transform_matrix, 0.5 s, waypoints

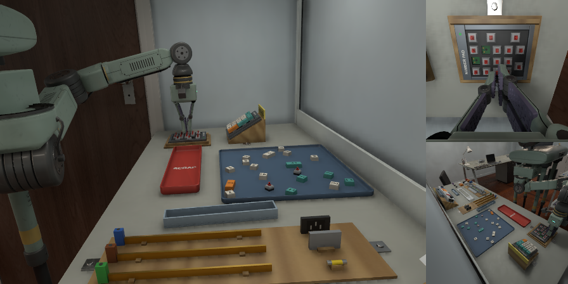R 530 434 44, 0 0 -100, -100 6 0, 3. Base. Camera 561 -579 288, 5 96 -29, 100 -7 -6
matrix: -0.059 -0.998 0.002 0.530 -0.998 0.059 0.000 0.434 0.000 -0.002 -1.000 0.044; gripper: 0.003
base: 0.000 0.000 0.000

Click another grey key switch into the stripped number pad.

matrix: -0.059 -0.998 0.003 0.530 -0.998 0.059 0.000 0.434 -0.001 -0.003 -1.000 0.032; gripper: 0.000
